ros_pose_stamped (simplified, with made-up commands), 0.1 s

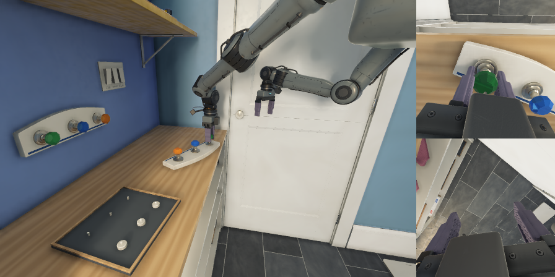R 543 -155 158, 0 0 -100, 0 -100 0, 94. L 602 167 53, 0 0 -100, -58 82 0, 37. Base. Camera -170 708 405, 77 -53 -35, -56 -83 2
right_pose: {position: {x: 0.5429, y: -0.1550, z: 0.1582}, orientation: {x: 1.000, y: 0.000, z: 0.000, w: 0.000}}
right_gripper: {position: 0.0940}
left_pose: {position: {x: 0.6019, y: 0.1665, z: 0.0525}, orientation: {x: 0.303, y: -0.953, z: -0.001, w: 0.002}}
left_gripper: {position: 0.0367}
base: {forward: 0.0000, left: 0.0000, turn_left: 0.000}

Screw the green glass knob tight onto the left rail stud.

right_pose: {position: {x: 0.5424, y: -0.1551, z: 0.1580}, orientation: {x: 1.000, y: 0.000, z: 0.000, w: 0.000}}
left_pose: {position: {x: 0.6006, y: 0.1670, z: 0.0495}, orientation: {x: 0.306, y: -0.952, z: 0.000, w: 0.002}}
left_gripper: {position: 0.0498}
base: {forward: 0.0000, left: -0.0001, turn_left: 0.000}
